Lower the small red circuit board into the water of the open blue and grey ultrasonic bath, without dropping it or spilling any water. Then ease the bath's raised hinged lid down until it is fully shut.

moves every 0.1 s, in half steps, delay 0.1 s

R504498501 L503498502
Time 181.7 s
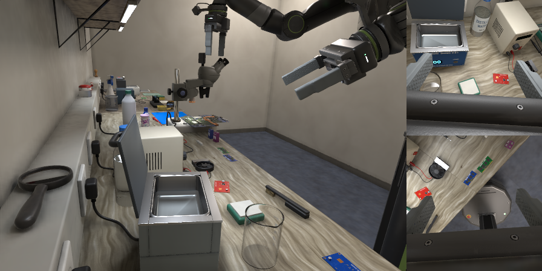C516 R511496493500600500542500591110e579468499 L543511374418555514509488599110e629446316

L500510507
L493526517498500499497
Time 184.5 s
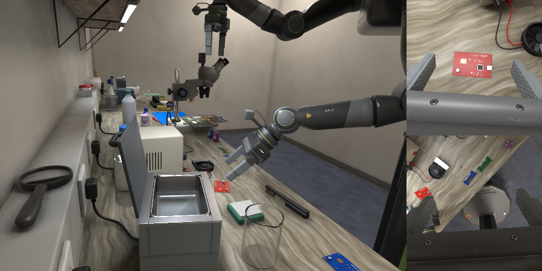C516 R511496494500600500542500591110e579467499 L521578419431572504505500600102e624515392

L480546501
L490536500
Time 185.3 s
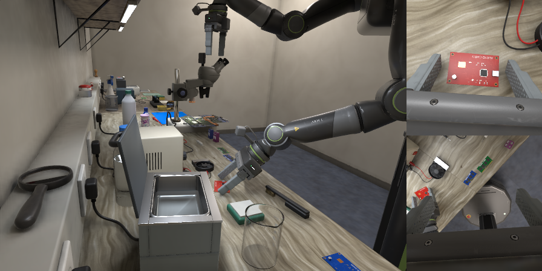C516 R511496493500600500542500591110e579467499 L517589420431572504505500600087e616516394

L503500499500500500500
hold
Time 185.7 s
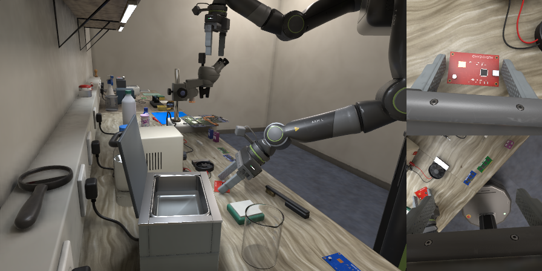C516 R511496494500600500542500591110e579467499 L517589419431573504506500600070e616516393

L502500501500500500494
hold
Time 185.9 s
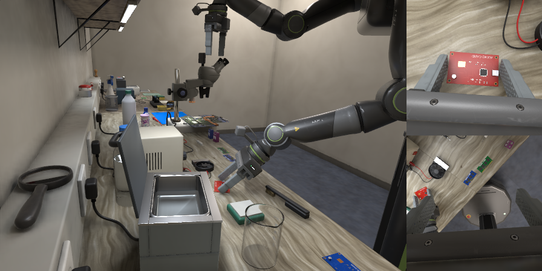C516 R511496494500600500542500591110e579467499 L517589419431573504506500600070e616516393

hold
hold
L499480494
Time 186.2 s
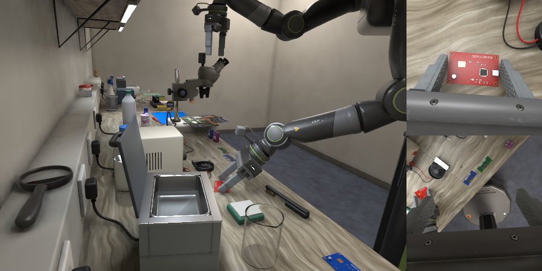C516 R511496494500600500542500591110e579467499 L517589419431572504506500600069e616516393

L496458488499498497500
L492430480499496497500
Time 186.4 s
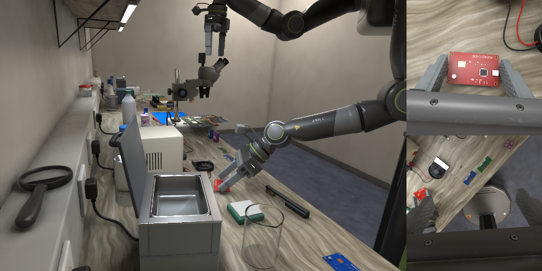C516 R511496494501600500542500591110e579467499 L516586418432573504505500600069e616516393

L490412472500496500500
L487406462500496500500
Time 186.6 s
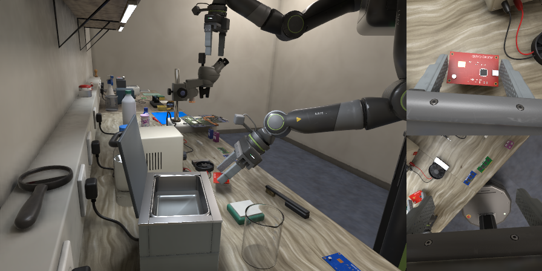C516 R511496494501600500542500591110e579467499 L515577416432574503504500600069e618516390

L483406457499494497500
L478414447499494497500
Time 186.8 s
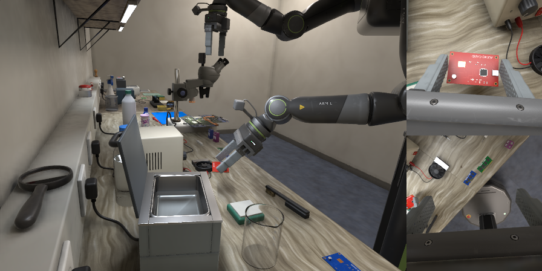C516 R511496494500600500542500591110e579467499 L513567411433574502502500600069e618515385

L473422436499494497500
L471436425499494497500
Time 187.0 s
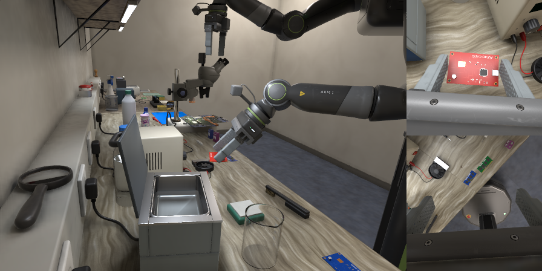C516 R511496494501600500542500591110e579467499 L511558405434575500500500600069e615513377

L467450417499492497500
L465466409499492497500
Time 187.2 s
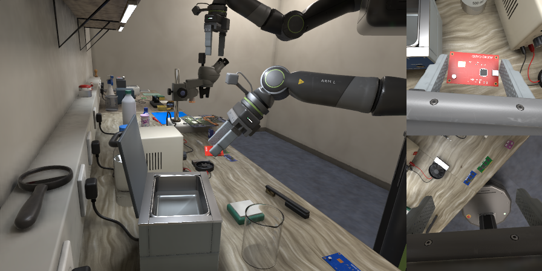C516 R511496493501600500542500591110e579467499 L507552396435576498497500600069e610509367

L463478405499492497500
L461490404499494497500
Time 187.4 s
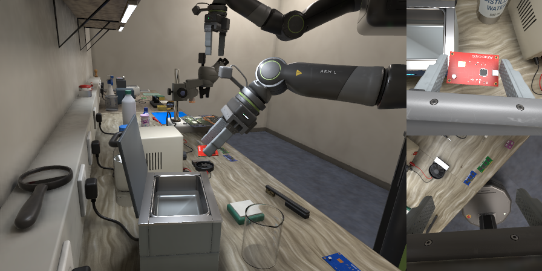C516 R511496493500600500542500591110e579468499 L502549386436577497494500600069e605504357

L461498404499494497500
L463500408499492497500
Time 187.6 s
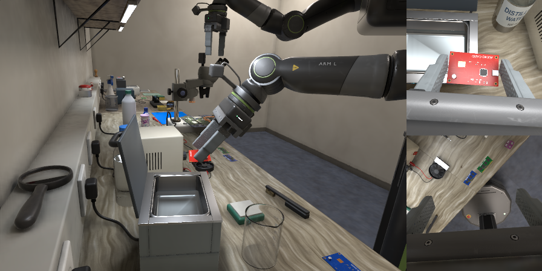C516 R511496493500600500542500591110e579468499 L498548375437578495492500600069e600497348

L466500412
L473500429500496500500
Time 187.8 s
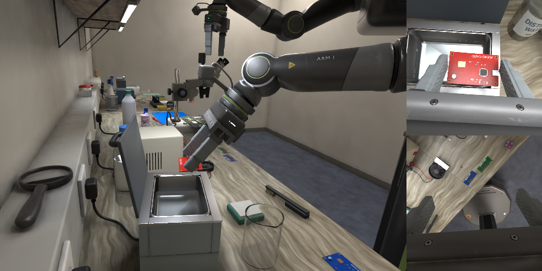C516 R511496493500600500542500591110e579468499 L493549364438578493489500599069e595492343

L482500452500496500500
L494498477
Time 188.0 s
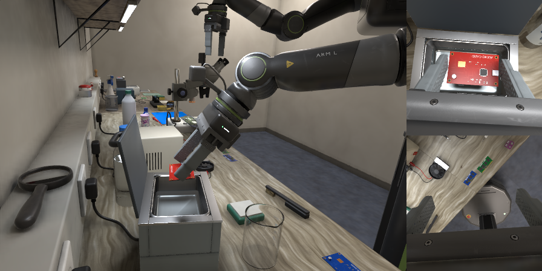C516 R511496493500600500542500591110e579468499 L490549357439579493488500599069e593488340

L502496494498498499500
hold
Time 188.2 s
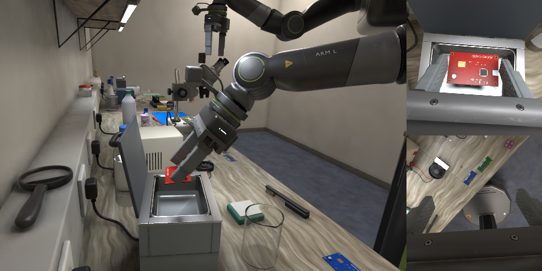C516 R511496493501600500542500591110e579468499 L489549355439579492487500599069e592487339

hold
hold
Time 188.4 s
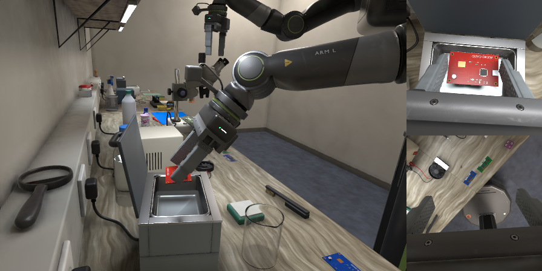C516 R511496494501600500542500591110e579468499 L489549355439579492487500599069e591487339

hold
L503498502
hold
L503498502
hold
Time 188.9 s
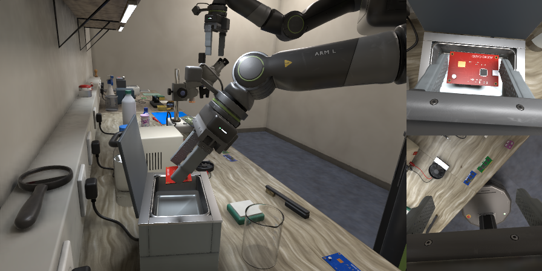C516 R511496494501600500542500591110e579468499 L489549355439579492487500599069e591487339

hold
L502518501502500494500
L498542499502500487500
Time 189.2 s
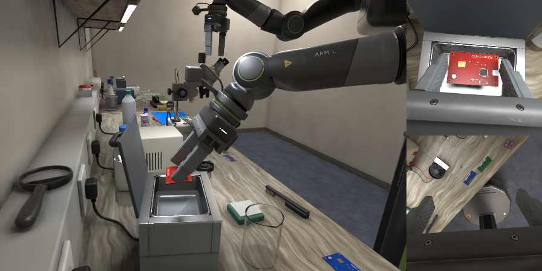C516 R511496494500600500542500591110e579468499 L489550355440579492487500599069e591487339

L496560499502500482500
L496570502503498481500
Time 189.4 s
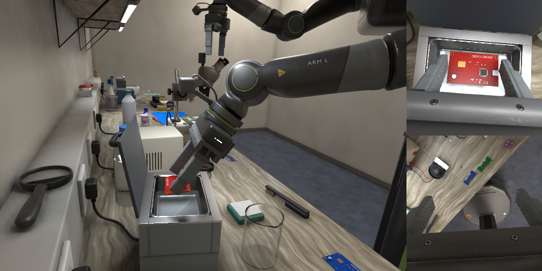C516 R511496493500600500542500591110e579468499 L489556355445583493487500599069e589489342

L499564504502498487500
L502550504
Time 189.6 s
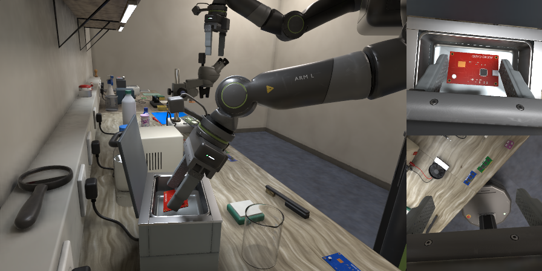C516 R511496494501600500542500591110e579468499 L488564355451587493486500599069e585492347

L504536501501500498500
L506526499
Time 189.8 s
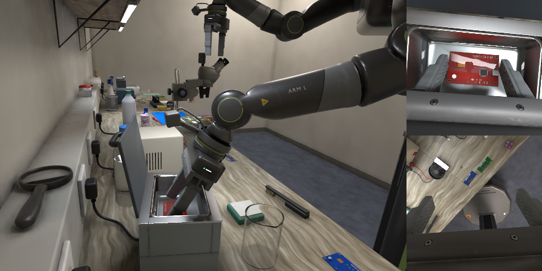C516 R511496494501600500542500591110e579468499 L488570356452587493486500599069e584495351

L503518499
L502512501499500502514
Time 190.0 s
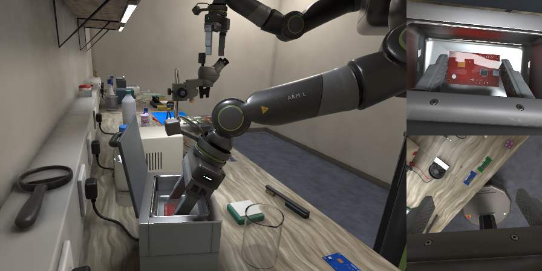C516 R511496494500600500542500591110e579468499 L488572355452588494486499599069e583496352

L502506501
hold
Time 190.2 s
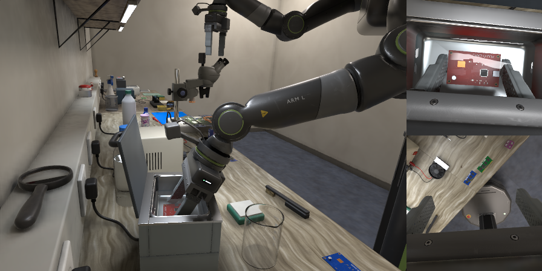C516 R511496493500600500542500591110e579468499 L488574355452587493486500599069e582497354

hold
L503500502
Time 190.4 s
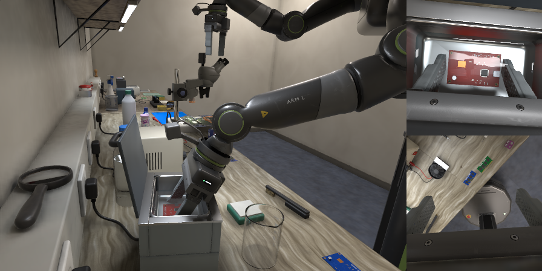C516 R511496494500600500542500591110e579468499 L488574355452587493486500599080e582497354

hold
hold
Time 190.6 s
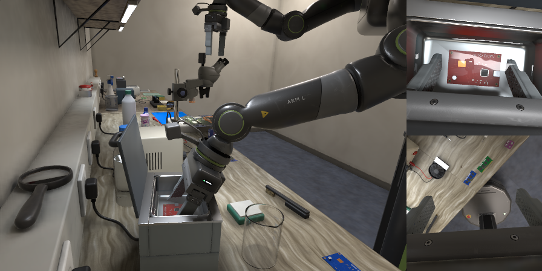C516 R511496493500600500542500591110e579468499 L488574355452587493486500599083e582497354

hold
L503480502
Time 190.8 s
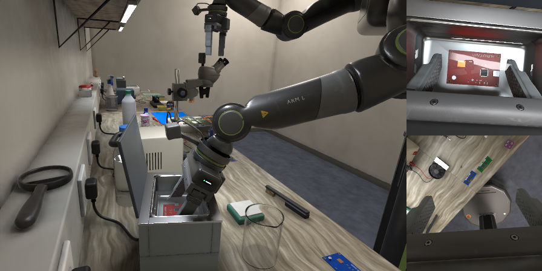C516 R511496494500600500542500591110e579468499 L488574355452587493486500599083e582497354

L503458499
L501434498
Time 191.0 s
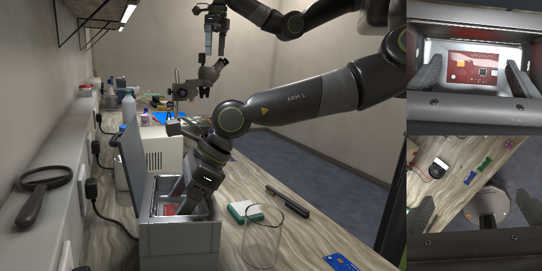C516 R511497494501600500542500591110e579468499 L488571356452587493486500599083e583496353

L500420500
L497412501501500503500
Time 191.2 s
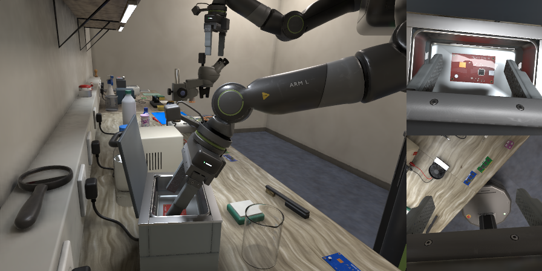C516 R511496494501600500542500591110e579468499 L488563355452587493486500599083e584494349

L490406500498500506500
L482404498499500509500
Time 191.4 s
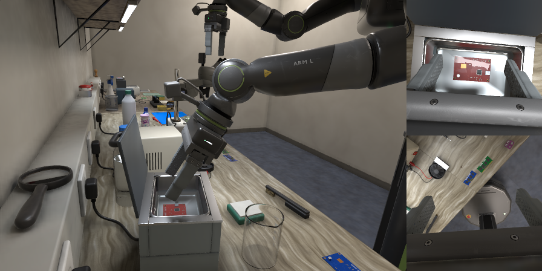C516 R511496493500600500542500591110e579468499 L487554355450587493486500599083e584489344

L476402496498500511503
L473402496499500512500
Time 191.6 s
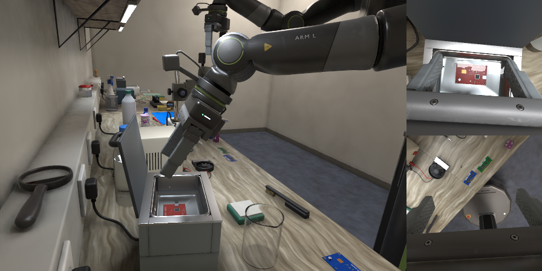C516 R511496494501600500542500591110e579468499 L484543355447585493486500599083e584484339

L471404497498500513500
L456420494498500511500
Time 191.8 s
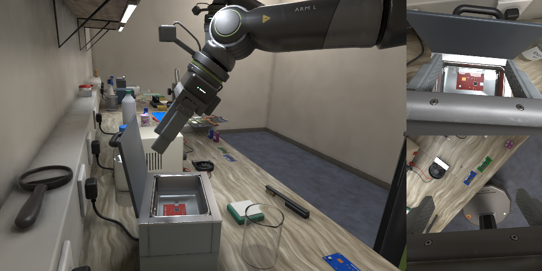C516 R511496493501600500542500591110e579468499 L481532354443582492486500599086e582478335

L440440493499500509500
L442470492
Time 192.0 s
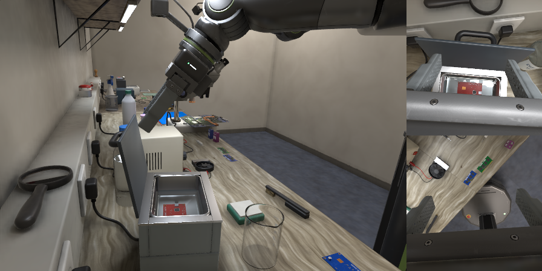C516 R511496493500600500542500591110e579468499 L475524353441580492486500599086e579473333

L456494494
L478502497
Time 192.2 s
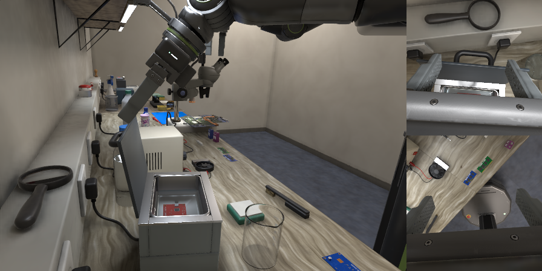C516 R511496494501600500542500591110e579468499 L469522353440579492486500599086e574473336

L497498501
hold
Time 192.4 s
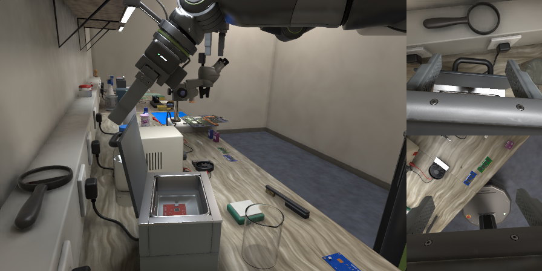C516 R511497494501600500542500591110e579468499 L466523352440579492486500599086e571474338

hold
hold
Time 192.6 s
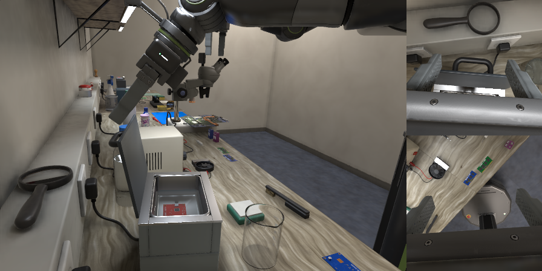C516 R511496493500600500542500591110e580468499 L467523352439579492486500599086e571474338

hold
L488512499
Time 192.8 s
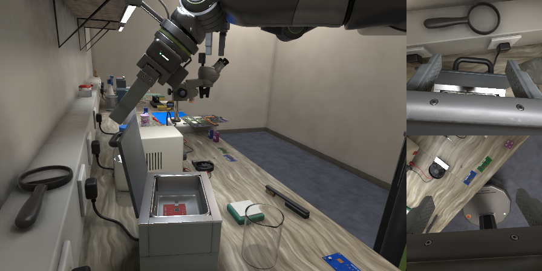C516 R511496493500600500542500591110e580468499 L467523352439579492486500599086e571474338

L478528497
L479542498501500496500
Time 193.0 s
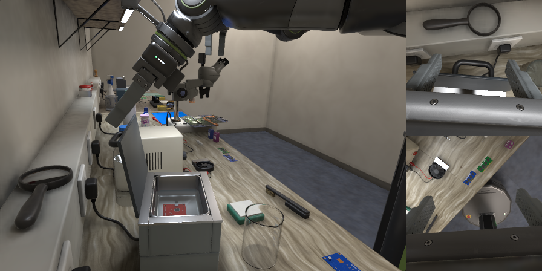C516 R511496494500600500542500591110e579468499 L465525352439579492486500599086e571475339

L486544500500500493500
L511530502502500489500
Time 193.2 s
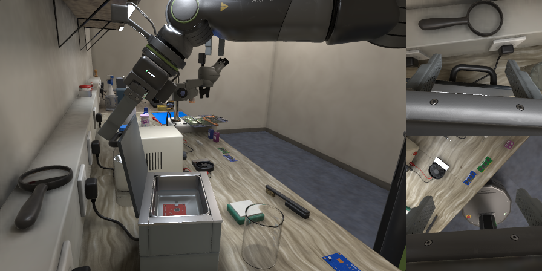C516 R511496494500600500542500591110e579468499 L462530352441581492486500599086e568478343

L537514506502500487500
L544502506502500487500
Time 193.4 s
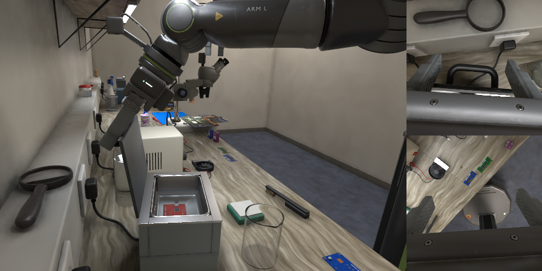C516 R511497494501600500542500591110e580468499 L464533352445583493486500599086e567480345

L538498504503500485500
L529498503503500485500
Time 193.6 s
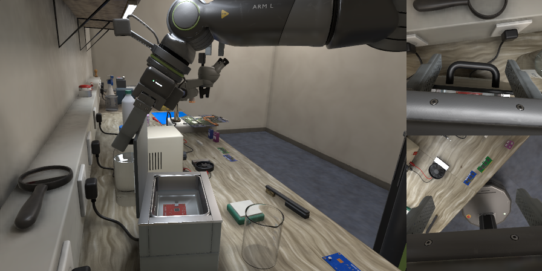C516 R511496493500600500542500591110e580468499 L468534353450586493486500599086e568479344

L523498506501500488500
L514498505500500493500
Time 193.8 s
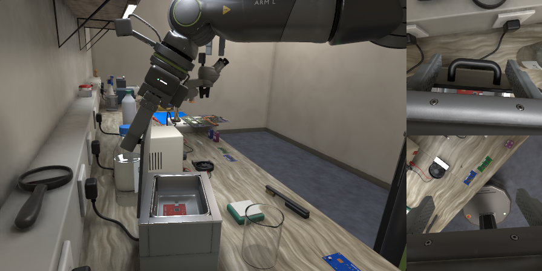C516 R511496493500600500542500591110e580468499 L471534353454589494486500599086e569478343

hold
L504496501
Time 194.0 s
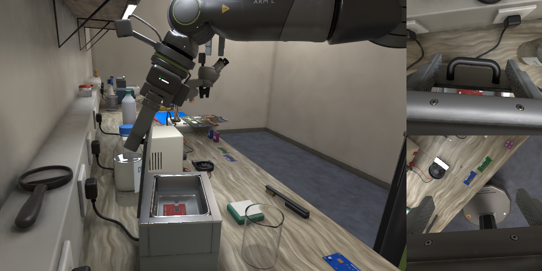C516 R511496494501600500542500591110e579468499 L472534353456590494486500599086e569478343

L504496501500500500479
hold
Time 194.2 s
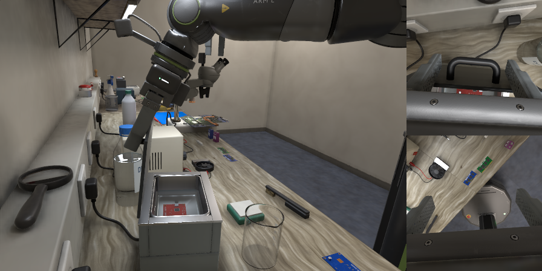C516 R511496494501600500542500591110e579468499 L472534353456590494486500599086e568478343

hold
hold
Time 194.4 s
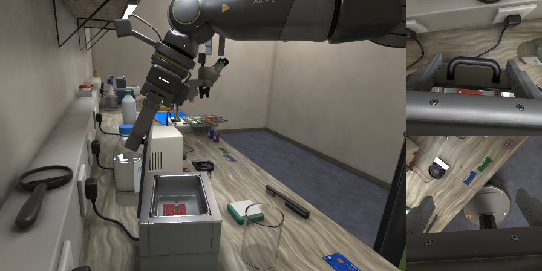C516 R511496494500600500542500591110e580468499 L472534353457590494486500599086e568478343

hold
hold
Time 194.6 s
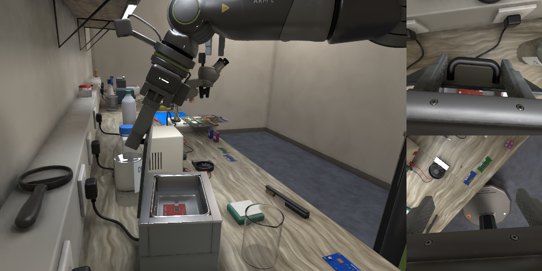C516 R511496494501600500542500591110e580468499 L472534353457590494486500599069e568478343

L504496501500500500494
hold
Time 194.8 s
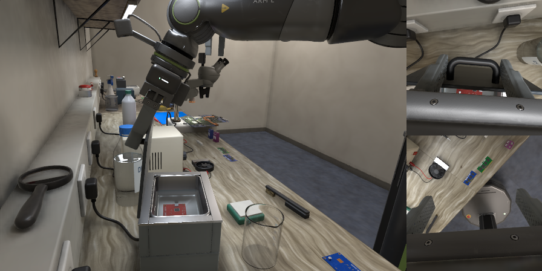C516 R511496494501600500542500591110e580468499 L472534353457590494486500599069e568478343

hold
hold
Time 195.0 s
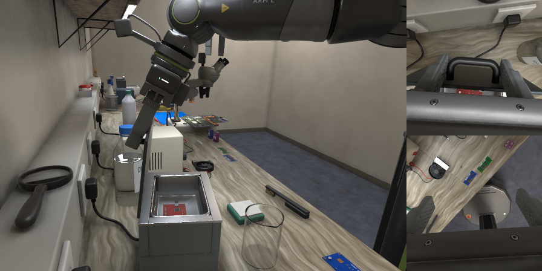C516 R511496494501600500542500591110e580468499 L472534353457590494486500599069e568478343

hold
hold
